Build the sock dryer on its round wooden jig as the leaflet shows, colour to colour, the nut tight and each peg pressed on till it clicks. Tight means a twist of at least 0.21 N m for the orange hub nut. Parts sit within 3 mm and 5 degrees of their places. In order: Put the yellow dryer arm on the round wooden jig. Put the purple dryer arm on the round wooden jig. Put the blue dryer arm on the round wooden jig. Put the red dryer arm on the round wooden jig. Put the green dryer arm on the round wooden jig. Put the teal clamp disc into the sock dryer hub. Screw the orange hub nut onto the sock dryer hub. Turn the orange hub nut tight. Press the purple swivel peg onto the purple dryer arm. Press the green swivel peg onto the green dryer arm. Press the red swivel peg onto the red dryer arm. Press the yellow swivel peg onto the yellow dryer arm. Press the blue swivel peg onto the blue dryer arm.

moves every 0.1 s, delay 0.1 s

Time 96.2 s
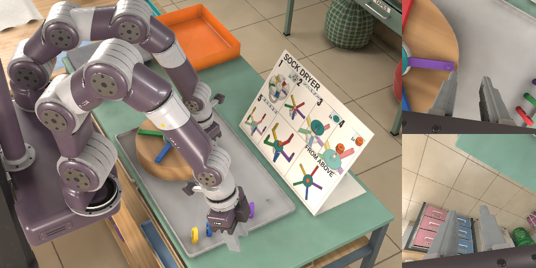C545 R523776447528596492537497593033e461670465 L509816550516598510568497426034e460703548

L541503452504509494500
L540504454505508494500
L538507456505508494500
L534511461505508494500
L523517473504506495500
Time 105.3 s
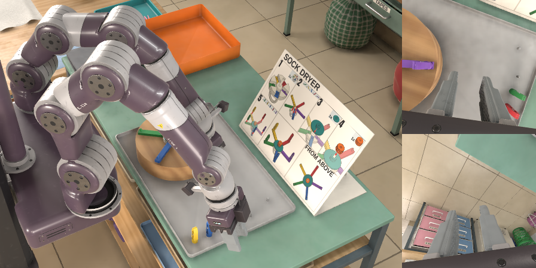C545 R523776447528596492537497593033e460672465 L514811539527594522561501421034e455701539

L524518451498507500500
L523518452498506500500
L521517457498506500500
L516518468498505500500
L509517481499504500500
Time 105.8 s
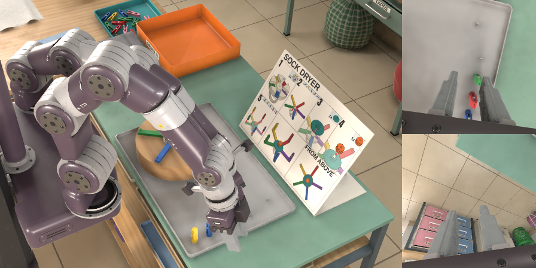C545 R523776447528596492537497593033e460672465 L526821514526595517551501414034e463719525

L503510492
L500503499499501499500
hold
hold
L499508500
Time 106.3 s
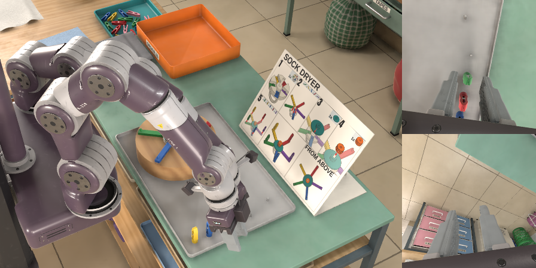C545 R523776447528596492537497593033e460672465 L528825511527595515549500413034e464726523

L500516500
L499518500
L499516501
L498513501
L499509500
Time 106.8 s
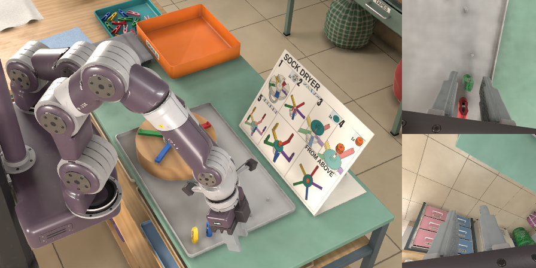C545 R523776447528596492537497593033e460672465 L528833511527595515549500413034e465732523

L498505500
hold
hold
hold
L499499500500500500466
hold
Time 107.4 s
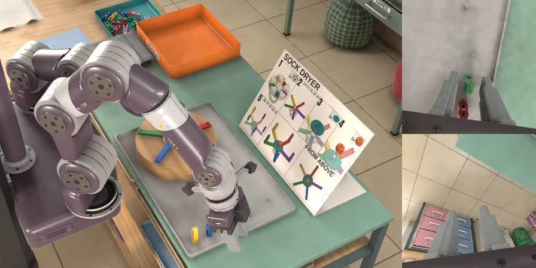C545 R523776447528596492537497593033e460672465 L528836511527595515549500413034e465735523

hold
hold
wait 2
L499490501
L498480502500499500500
L492471507499494500500
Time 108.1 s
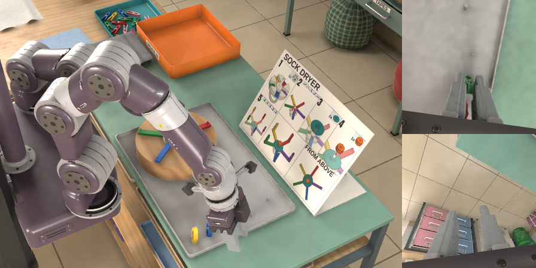C545 R523776447528596492537497593033e460672465 L528834511527595515549500413014e465734523

L484467514499489501500
L473470526499487501500
L463478535500486502500
L456485541500486502500
L454489544500486502500
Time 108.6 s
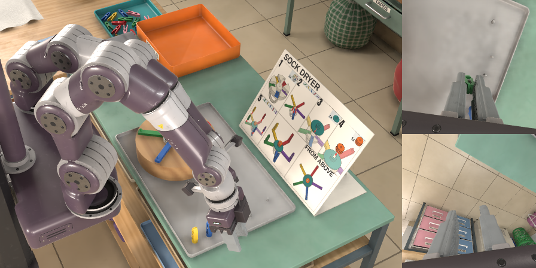C545 R523776447528596492537497593033e460672465 L518819521524595518564498423014e460713528

L454491544500487501500
L454492543500487501500
L453492543500486501500
L453491544501486501500
L454491544501487501500
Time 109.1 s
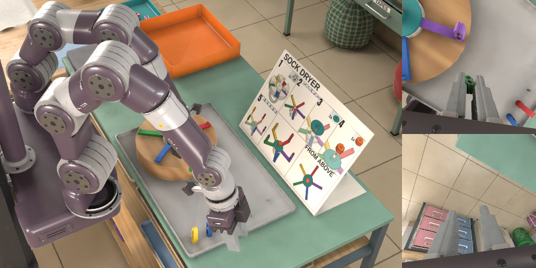C545 R523776447527596492537497593033e460672465 L494814545518596522582497442014e450699540

L454492544501487501500
L454492543501487501500
L454492543501486501500
L456492542502487501500
L458494539502487500500
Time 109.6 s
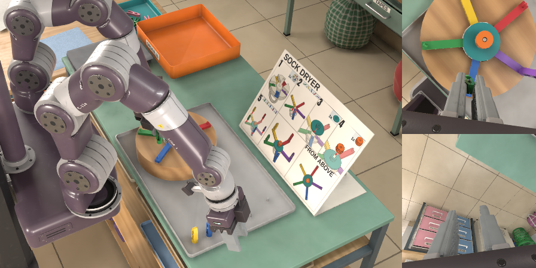C545 R523776447528596492537497593033e460672465 L469810568512596526593498464014e436691553

L468502529502488500500
L480508518502490500500
L490506509
L497502503
L499500501500499500500
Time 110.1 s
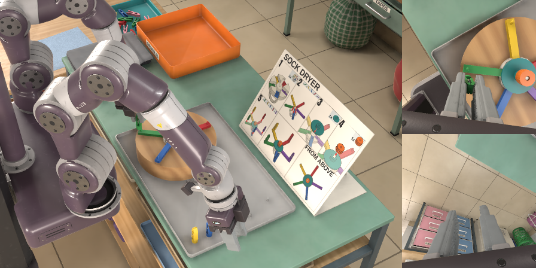C545 R523776447528596492537497593033e460672465 L455811582508595530598498481014e427692560

hold
L499500501
L500503506
L501507510
L501507509500500499500
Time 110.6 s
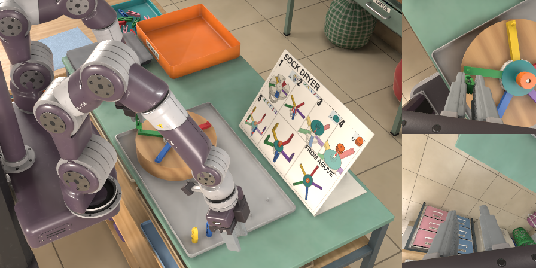C545 R523776447528596492537497593033e460672465 L455812583507595530598498482014e427692561

L501506505
L500505502
L499505501
L499505500
L499505500
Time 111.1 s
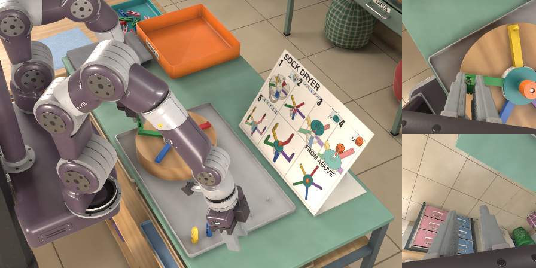C545 R523776447528596492537497593033e460672465 L456816586508595530598497482014e428696562

L499507500
L499508500
L499509501
L499510501
hold
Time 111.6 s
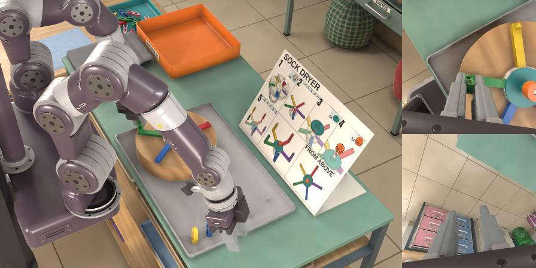C545 R523776447528596492537497593033e460672465 L456818586508595530598497482014e428699562

hold
hold
L499507501
hold
L499508501
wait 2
L499503502
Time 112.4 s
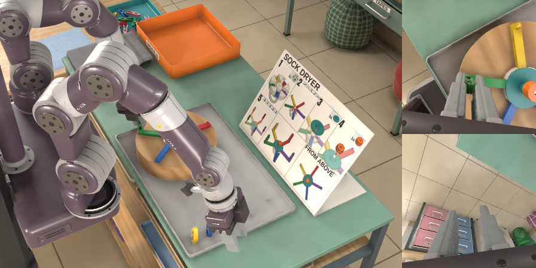C545 R523776447528596492537497593033e460672465 L456818586509595531598497482014e428699562

L499500502
L499499502
hold
hold
L499499500500500500516
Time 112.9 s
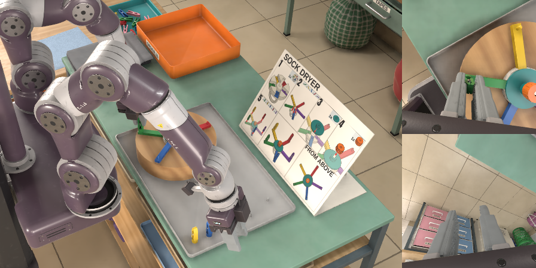C545 R523776447528596492537497593033e460672465 L456818586508595530598497482014e428699563

hold
hold
hold
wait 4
L500501500
hold
